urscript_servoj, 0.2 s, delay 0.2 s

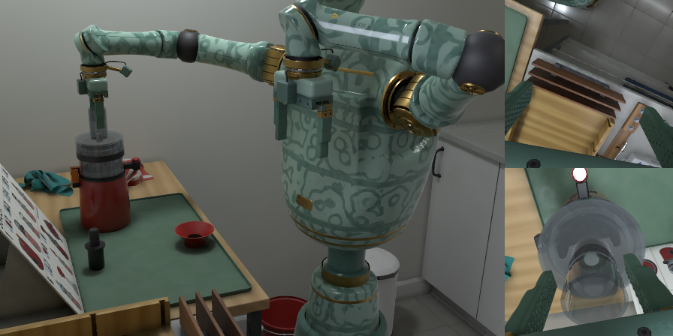R joints 106 71 -96 79 133 -118 57, 456 -519 310, 1 1 -100, 17 99 1, 70. L joints 137 53 -106 119 161 -117 103, 344 229 434, 0 0 -100, 0 100 0, 110. Torso joints 439. Base. Camera 1003 1071 775, -52 -78 -35, -84 55 1
servoj([1.8465, 1.2413, -1.6822, 1.3725, 2.3162, -2.0547, 0.9950]) # right
rq_move(94) # right
servoj([2.3985, 0.9285, -1.8531, 2.0822, 2.8173, -2.0423, 1.7992]) # left
rq_move(0) # left
set_torso([0.439])
set_base([0.000, 0.000, 0.0000])

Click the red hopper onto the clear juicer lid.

servoj([1.9293, 1.2176, -1.6778, 1.3368, 2.4070, -2.1910, 1.0708]) # right
servoj([2.3980, 0.9300, -1.8532, 2.0832, 2.8163, -2.0421, 1.7987]) # left
set_base([0.000, 0.000, 0.0002])
